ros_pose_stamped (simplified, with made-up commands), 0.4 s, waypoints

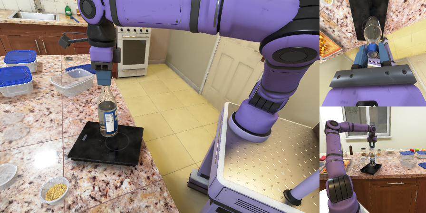R 788 298 295, 0 0 -100, 53 -85 0, 30. Camera 495 662 543, 22 -77 -59, -92 -37 14
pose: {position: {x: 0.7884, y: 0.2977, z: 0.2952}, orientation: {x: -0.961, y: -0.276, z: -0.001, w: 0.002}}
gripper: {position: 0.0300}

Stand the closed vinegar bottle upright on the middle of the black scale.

pose: {position: {x: 0.7711, y: 0.3146, z: 0.2737}, orientation: {x: -0.961, y: -0.276, z: 0.000, w: 0.002}}
gripper: {position: 0.0000}
